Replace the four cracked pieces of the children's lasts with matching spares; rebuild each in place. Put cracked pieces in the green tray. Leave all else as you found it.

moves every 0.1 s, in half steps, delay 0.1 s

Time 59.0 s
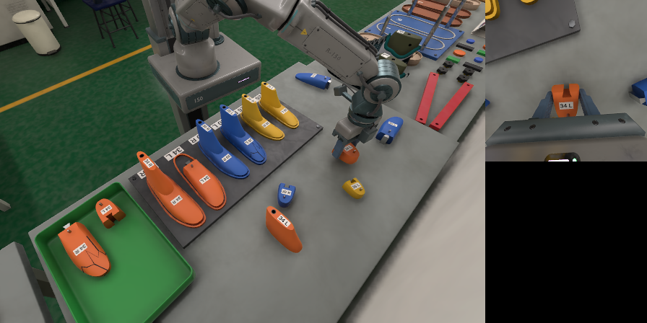C554 R568634357500600500589500546049e494540382

R392462490500580500500
R392464490502582501500
R392464490502582501500
R391464492502582501500
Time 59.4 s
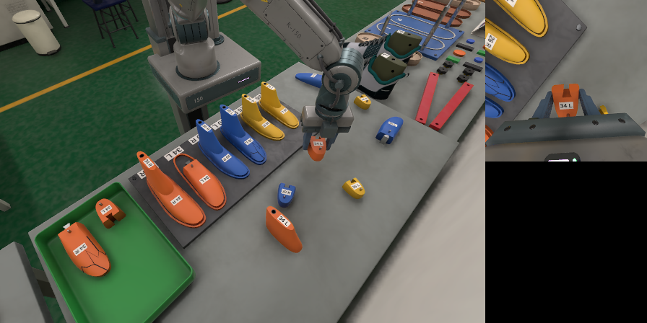C554 R549627356501600500600499497049e480525389

R391464492502580501500
R392466490501582503500
R390466490501582503500
R391466492500582500500
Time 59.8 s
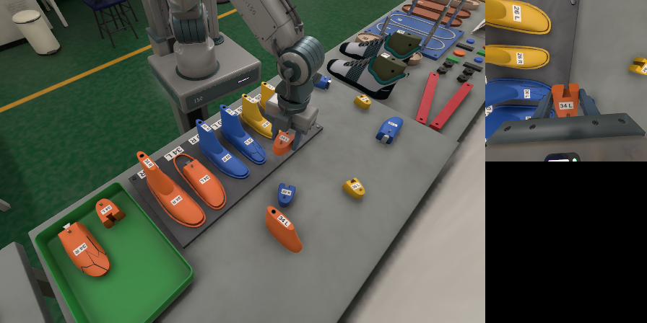C554 R524619354501600500577500436049e469513399

R391468492500582500500
R390472490500582500500
R390474490502582501500
R390478492502582501500
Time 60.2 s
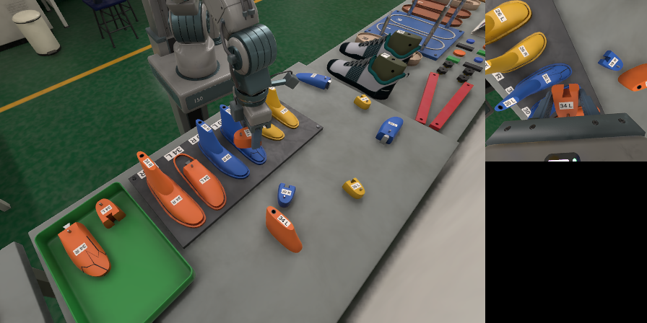C554 R504614352501600500535499406049e461505410

R390482492501582503500
R390492492499582502500
R390502490500582500500
R394520491500580500500
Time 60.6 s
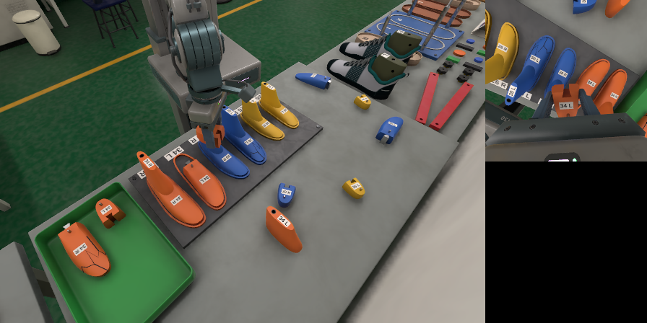C554 R482610350501600500477500403049e457501418

R402540492499574502500
R429562496499554502500
R456572498500532500500
R481552499500514500500
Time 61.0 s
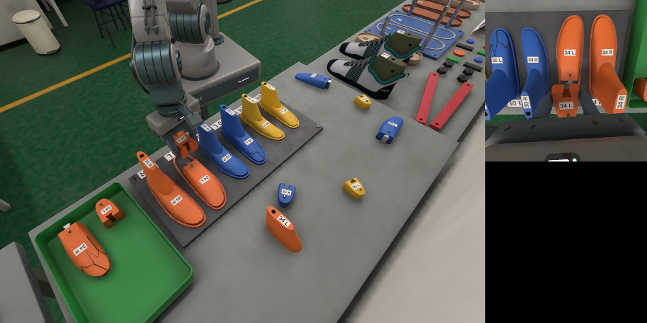C554 R462618349501600499432500426049e453502415

hold
hold
hold
hold
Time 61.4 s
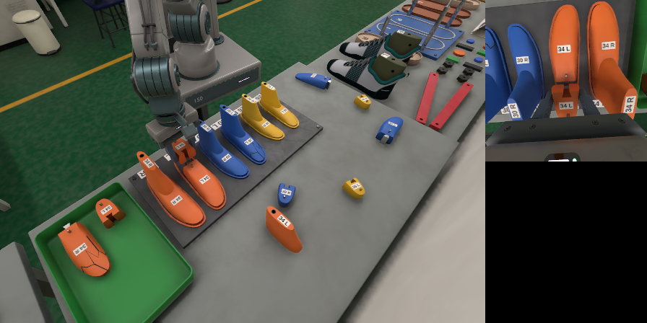C554 R460624349501600499428500431049e452504411

R500508500
R500516500
R500520500e493508484
R499520502e494508487
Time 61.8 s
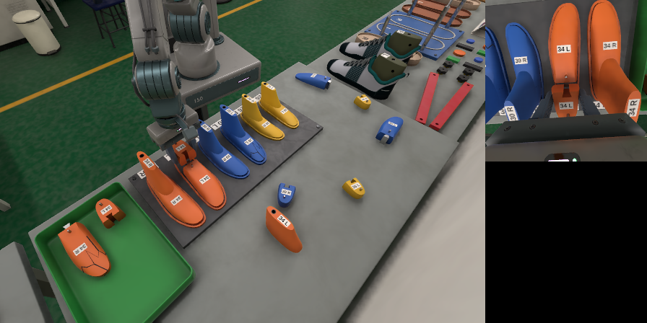C554 R460627349501600499428500431049e452505410

R499512502e497506492
Re501502498
hold
hold
hold
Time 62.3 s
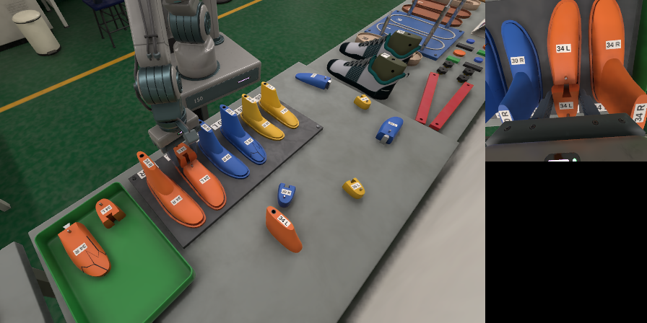C554 R460629349501600499428500431049e452506408

R500512500502500501500
R501524498
R499530497
R499526497
R500522500
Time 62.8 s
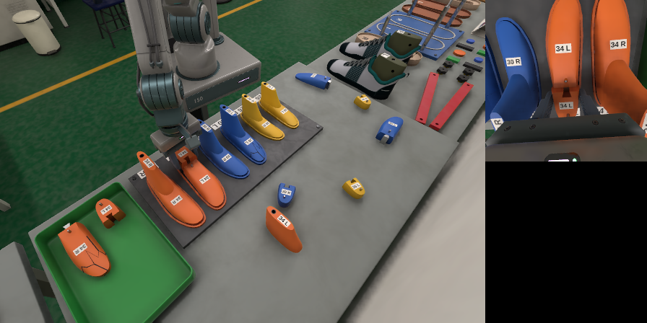C554 R460633348501600500428500431049e452508405

R500520500
R500512500
hold
hold
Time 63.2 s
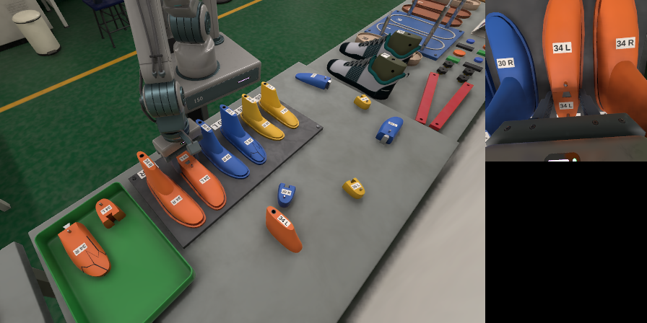C554 R460637348501600500428500431049e452510402

hold
hold
R500502500500500500513
hold
R500500500
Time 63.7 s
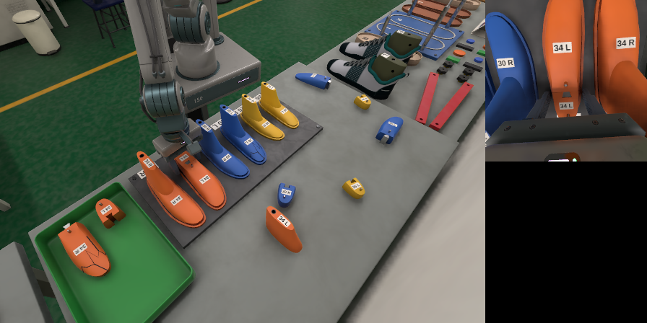C554 R460637348501600500428500431062e452510402

hold
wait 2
R501466498
R507434494
R532428474
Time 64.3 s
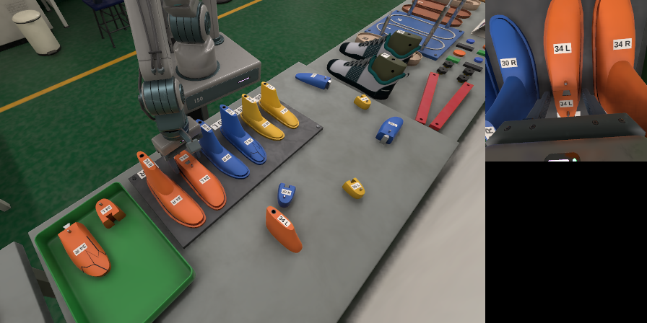C554 R460635348501600500428500431062e452509404

R561448453499502502492
R583470436
R590482434
R591490432
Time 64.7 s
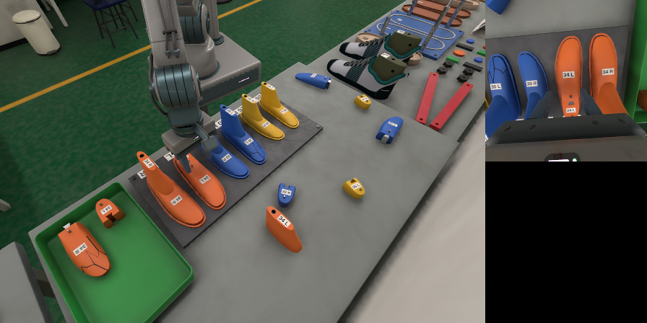C554 R473623338500600499427500431054e456508405

R589496431
R589500431
R590500434
R591502432
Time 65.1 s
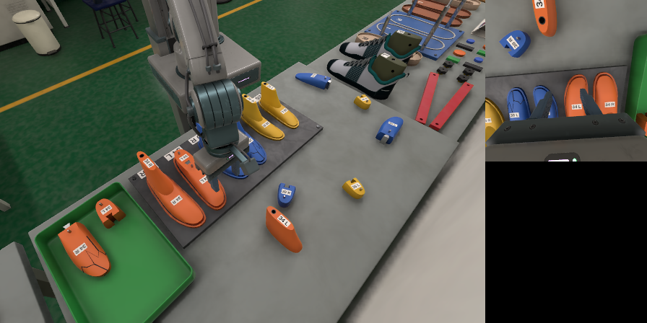C554 R491622324500600500427500431054e465515395

R591502432
R589502431
R588502433500500500500
R582502437
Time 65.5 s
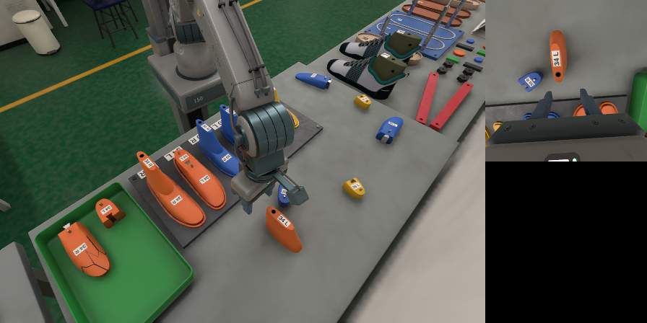C554 R510622310500600500428500431054e475527385

R572502446
R543500467
R516500487
hold
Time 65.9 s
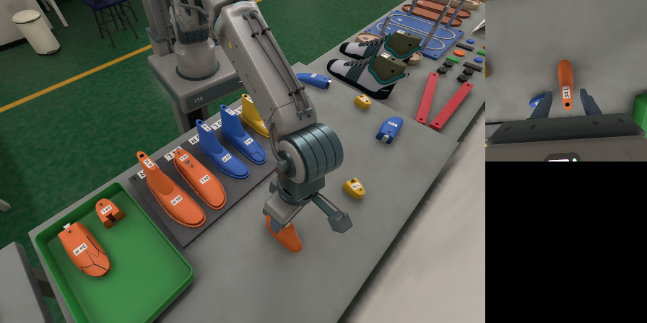C554 R522622302500600501428500431054e484541377

hold
hold
hold
R500526500
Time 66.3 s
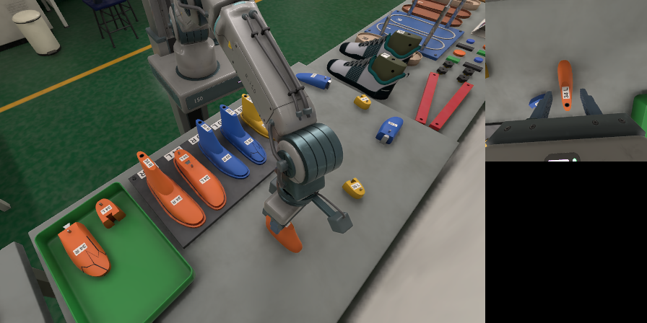C554 R522622301500600500428500431054e484541377

R500550500
R499556502
R499540502e495514490
R499520502
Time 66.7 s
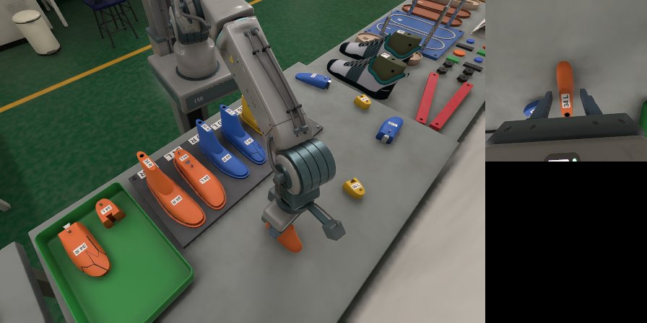C554 R522630301500600500428500431054e484544376

hold
hold
R500500500500500500460
R501500498500500500460
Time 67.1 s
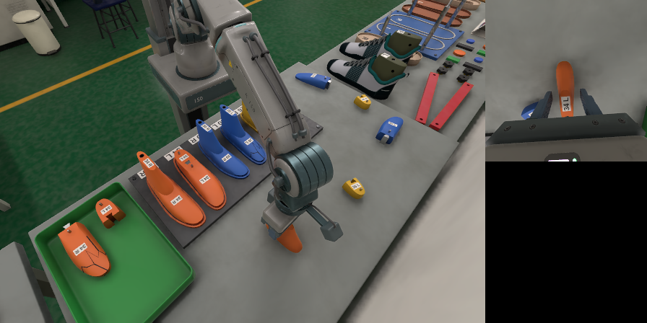C554 R522632302500600500428500431054e483545375

R500500500500500500460
R500500500500500500490
R500500500500500500490
R500500500500500500490
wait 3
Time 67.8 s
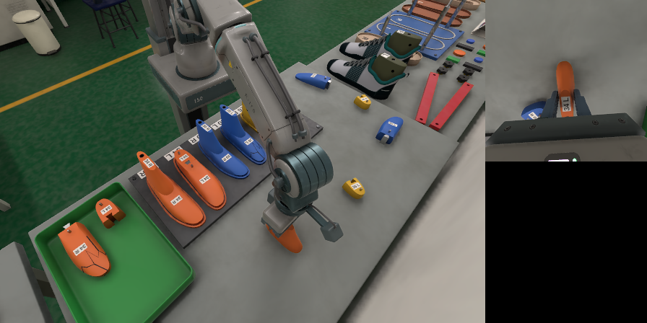C554 R522632301500600500428500431029e484545375

hold
R492476505
R480452514
R455438532
R435446552
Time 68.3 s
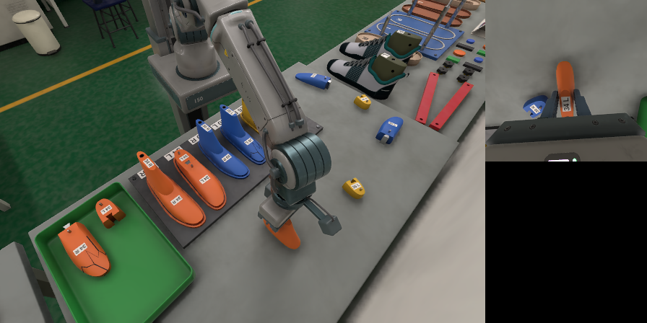C554 R519626303500600500428500431029e482541376

R420456561
R415466566
R412474567
R412478567
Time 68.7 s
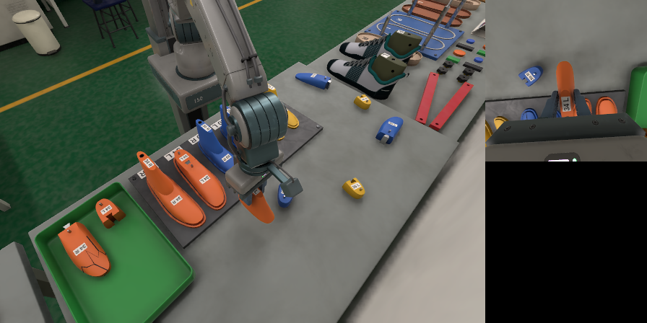C554 R503619316500600500428500431029e472524387

R412482567
R412484567
R411486569502502501500
R409488568
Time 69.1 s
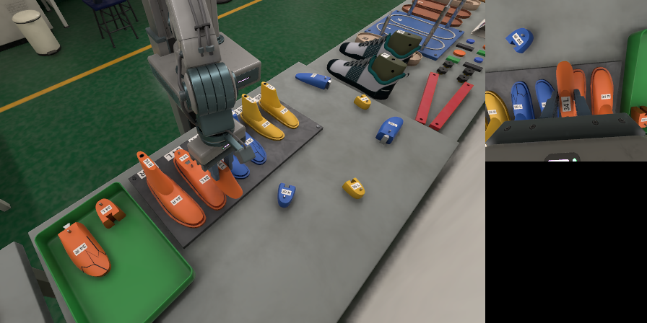C554 R485615330500600500427500431029e463512399

R409490568
R413494565
R423506560500500500500
R438516549
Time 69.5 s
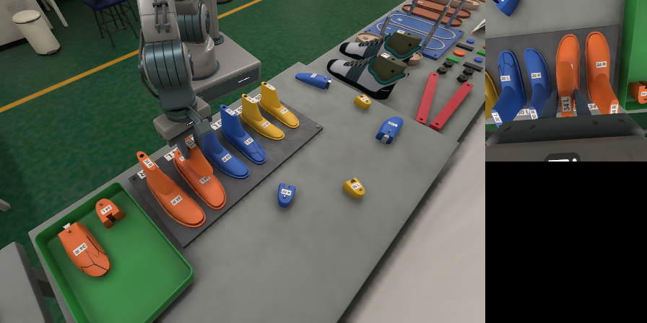C554 R466614343500600500427500432029e456504412

R463514529
R486504509
hold
hold
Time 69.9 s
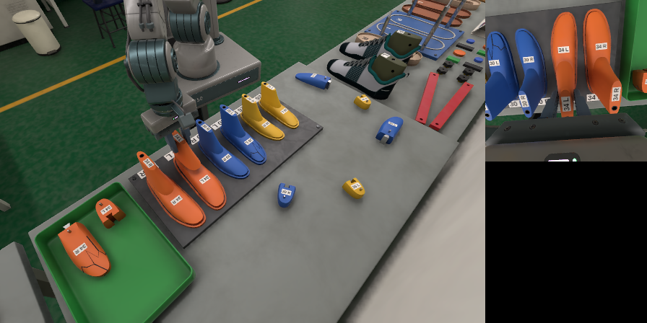C554 R460616349500600500427500432029e453502416

hold
R500504500
R498510499
R498516499
R498518499
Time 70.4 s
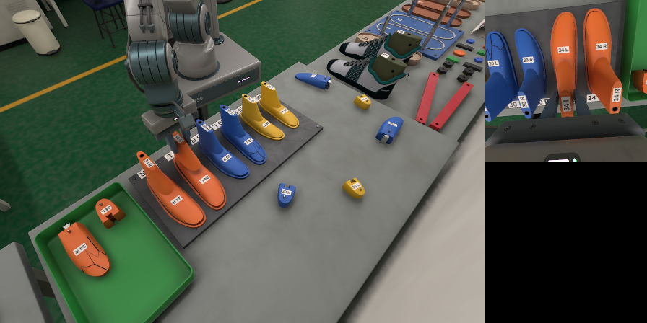C554 R460617348500600500427500432029e453502415

R500520500
R500520500
R500516500
hold
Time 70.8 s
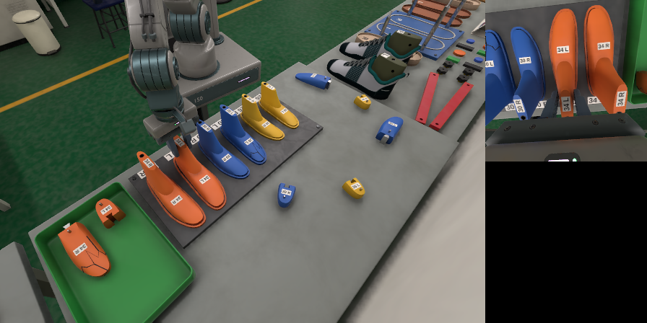C554 R460620348500600500427500432029e453503413

hold
hold
hold
R500504500
R500502500500500500520
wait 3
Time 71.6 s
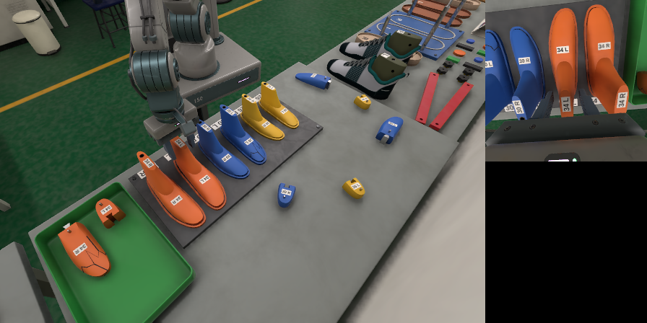C554 R460621348500600500427500432049e453504413

hold
hold
R502462501
R506428507
R527420530
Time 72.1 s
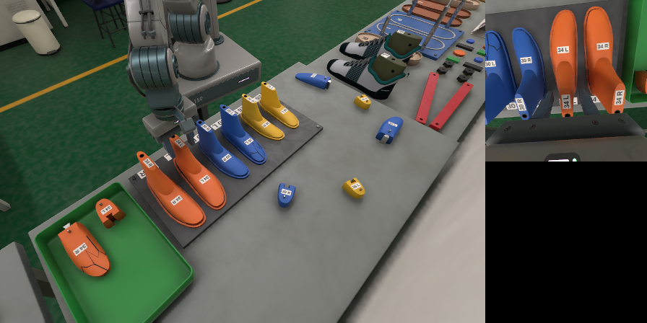C554 R460617348500600500427500432049e453503414

R554442555
R573476571
R580502580
R580520582
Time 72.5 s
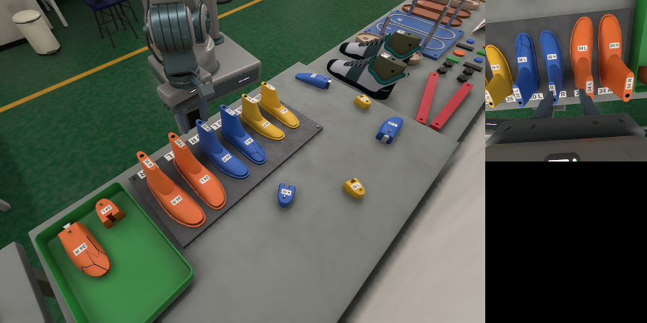C554 R471607360500600500427500432049e457497428

R580524580
R575526576
R565522566
R539514539
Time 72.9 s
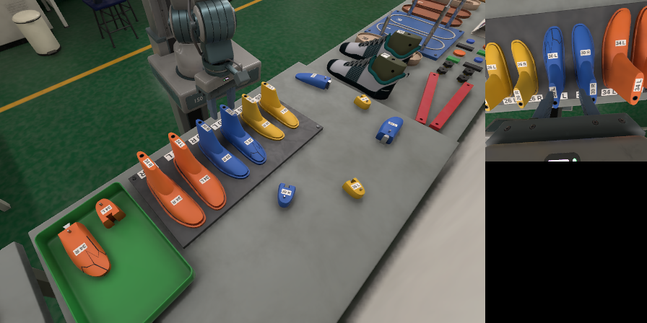C554 R486612374500600500427499432049e461496436

R514504514
hold
hold
hold
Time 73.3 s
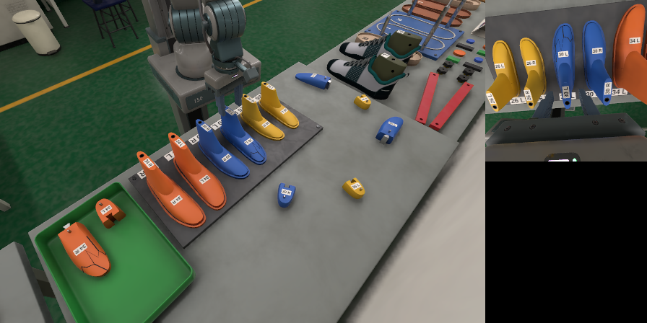C554 R490613380500600500427500432049e462495437

R500524500
R500548500500498500500
R500552500
R500538500
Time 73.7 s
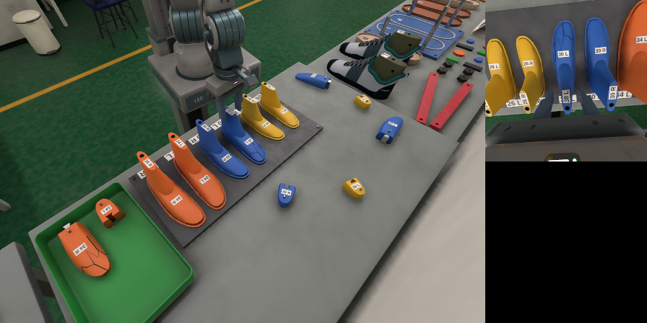C554 R490619379500600500427500431049e462496433

R499520502
hold
hold
R500498500500500500460
